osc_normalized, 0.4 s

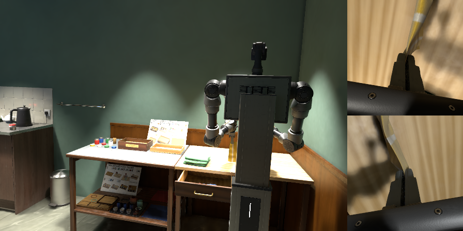R 525 -109 989, 32 5 -95, 95 -1 32, 3. L 526 124 989, 33 -5 -94, -94 1 -33, 3. Base. Camera -1502 104 1423, 96 25 -12, 26 -97 3

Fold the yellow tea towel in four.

[0.155, 0.044, 0.080, 0.007, -0.049, 0.028, 0.94, 0.142, 0.047, 0.084, -0.002, -0.039, 0.014, 0.94, 0.000, 0.000, 0.000]
